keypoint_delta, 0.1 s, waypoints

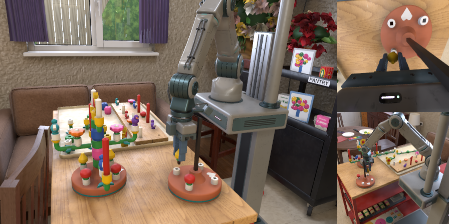R 52 396 750, 0 100 -1, 40 -1 -92, 28. Base. Camera 493, 1 32 95, 100 -4 0

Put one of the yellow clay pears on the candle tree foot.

R496506496512499475490499525
